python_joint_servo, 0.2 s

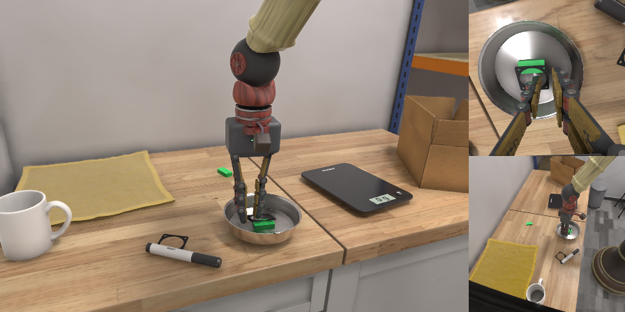R joints -26 35 31 77 -1 36 33, 605 273 43, 0 -1 -100, 12 99 -1, 18. Torso joints 341. Camera 54 485 390, 88 -28 -37, -30 -95 2
arm.servo_j([-0.445, 0.619, 0.545, 1.346, -0.014, 0.624, 0.579])
arm.gripper.move(0.018)
torso.move(0.341)

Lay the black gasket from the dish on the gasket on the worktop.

arm.servo_j([-0.441, 0.635, 0.549, 1.338, 0.001, 0.613, 0.563])
